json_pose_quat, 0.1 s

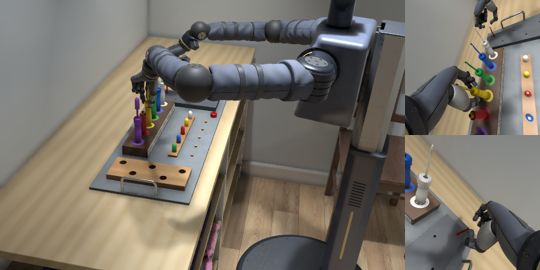R 688 -156 101, 11 5 -99, 89 44 12, 13, tips 18 27 106, 17 67 108, 6 43 74, -10 40 66, -22 39 60. L 599 154 141, 2 3 -100, -76 65 1, 25, tips 14 -27 124, 24 -67 126, 6 -67 126, -10 -41 59, -22 -40 54. Base. Camera -102 1437 854, 32 -81 -50, -92 -39 5
{"right": {"position": [0.688, -0.156, 0.101], "rotation": [0.031, 0.528, 0.847, 0.051], "gripper": 0.013, "thumb": [0.018, 0.027, 0.106], "index": [0.017, 0.067, 0.108], "middle": [0.006, 0.043, 0.074], "ring": [-0.010, 0.040, 0.066], "little": [-0.022, 0.039, 0.060]}, "left": {"position": [0.599, 0.154, 0.141], "rotation": [0.014, -0.419, 0.908, 0.010], "gripper": 0.025, "thumb": [0.014, -0.027, 0.124], "index": [0.024, -0.067, 0.126], "middle": [0.006, -0.067, 0.126], "ring": [-0.010, -0.041, 0.059], "little": [-0.022, -0.040, 0.054]}, "base": [0.000, 0.000, 0.000]}

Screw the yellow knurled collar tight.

{"right": {"little": [-0.021, 0.039, 0.060]}, "left": {"position": [0.599, 0.153, 0.141], "rotation": [0.013, -0.561, 0.828, 0.012], "middle": [0.006, -0.066, 0.126], "ring": [-0.010, -0.040, 0.062], "little": [-0.022, -0.040, 0.056]}}
